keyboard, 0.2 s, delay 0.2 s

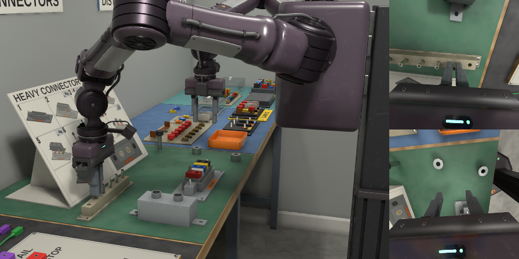R 30 332 1347, 0 100 0, 96 0 -29, 47. L -228 415 1001, 0 100 1, -29 0 -96, 7. Base. Camera 464, 0 26 97, 100 0 0

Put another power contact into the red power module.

L> r15 x7
